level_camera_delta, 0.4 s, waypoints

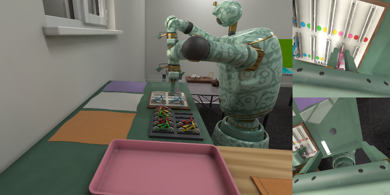R 162 148 1156, 0 100 0, 18 0 98, 110. L 148 309 913, -2 100 -7, 10 7 99, 19. Base. Camera 346, 0 35 94, 100 -1 0

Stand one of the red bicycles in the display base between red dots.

R500500500500500500500 L499492500500500500500 B500500500
